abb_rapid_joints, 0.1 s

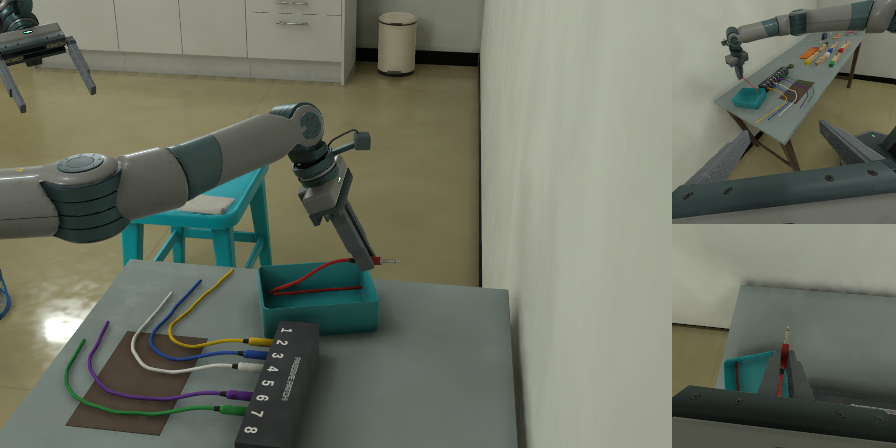R joints 95 46 -92 48 -107 74 57, 819 -622 151, 33 -29 -90, -79 -61 -10, 12. L joints 71 29 -37 88 -70 89 -44, 638 60 305, -10 -83 -54, -98 17 -9, 128. Torso joints 621. Camera -52 -1478 830, 61 65 -45, 73 -68 1
T_ROB_R: MoveAbsJ [95.2,45.9,-91.9,47.8,-106.6,74.4,57.4], vmax, fine, tool0;
T_ROB_R: g_MoveTo 12.4;
T_ROB_L: MoveAbsJ [71.5,29.5,-37.4,88.3,-70.2,88.6,-44.2], vmax, fine, tool0;
T_ROB_L: g_MoveTo 128.0;
Set_torso [621.5];

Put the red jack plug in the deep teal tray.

T_ROB_R: MoveAbsJ [93.5,46.8,-91.2,48.4,-104.8,70.7,45.7], vmax, fine, tool0;
T_ROB_R: g_MoveTo 0.3;
